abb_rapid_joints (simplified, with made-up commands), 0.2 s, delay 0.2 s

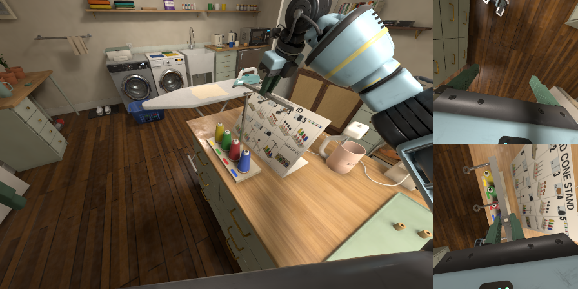R joints 111 31 -62 72 -103 103 16, 618 -224 371, 30 11 -95, 37 -93 1, 20. L joints 133 89 -86 132 -68 111 -107, 281 396 311, 0 0 -100, -43 90 0, 110. Torso joints 477. Base. Camera 148 -8 564, 74 -7 -67, -10 -100 0
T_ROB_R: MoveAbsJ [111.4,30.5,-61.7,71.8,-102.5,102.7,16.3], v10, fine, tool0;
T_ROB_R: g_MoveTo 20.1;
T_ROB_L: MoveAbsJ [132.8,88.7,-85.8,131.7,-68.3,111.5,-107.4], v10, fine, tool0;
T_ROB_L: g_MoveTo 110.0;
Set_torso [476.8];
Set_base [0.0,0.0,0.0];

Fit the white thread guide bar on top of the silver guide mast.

T_ROB_R: MoveAbsJ [113.9,19.4,-64.2,55.9,-105.7,98.5,11.9], v400, fine, tool0;
T_ROB_R: g_MoveTo 0.1;
T_ROB_L: MoveAbsJ [132.9,88.6,-85.8,131.8,-68.2,111.4,-107.1], v10, fine, tool0;
Set_base [0.0,0.1,0.0];
